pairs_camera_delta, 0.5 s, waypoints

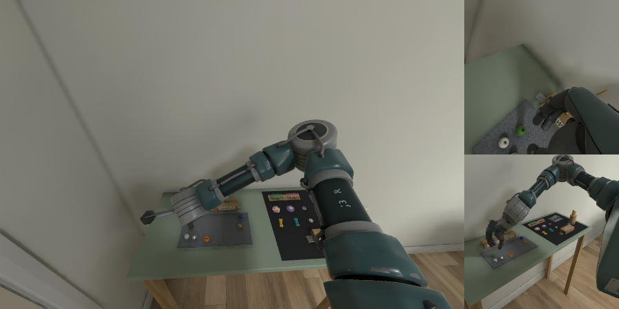R -148 239 557, 1 85 53, -31 -50 81, 25, tips 15 27 124, 24 67 126, 6 67 125, -10 40 66, -22 39 60. Base. Camera 573, 0 -85 -53

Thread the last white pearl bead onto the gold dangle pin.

position x=-16 y=+34 z=-18 rotation rx=-0.1 ry=-16.3 rz=-10.2 thumb thumb_x=+0 thumb_y=+0 thumb_z=+0 index index_x=+0 index_y=-1 index_z=-1 middle middle_x=+0 middle_y=+0 middle_z=-1 ring ring_x=+0 ring_y=+0 ring_z=+0 little little_x=+0 little_y=+0 little_z=+0 | base forward=+0 left=+0 turn_left=+0.0
